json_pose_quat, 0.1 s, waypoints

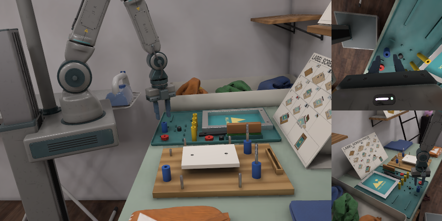R 365 10 878, 0 0 -100, 98 18 0, 36. Base. Camera 148 -1045 1256, 20 93 -32, 96 -25 -10
{"arm": {"position": [0.365, 0.010, 0.878], "rotation": [0.002, 0.641, 0.768, 0.001], "gripper": 0.036}, "base": [0.000, 0.000, 0.000]}

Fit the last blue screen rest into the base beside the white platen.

{"arm": {"position": [0.366, 0.009, 0.847], "rotation": [-0.001, 0.639, 0.769, 0.001]}, "base": [0.000, 0.000, -0.001]}
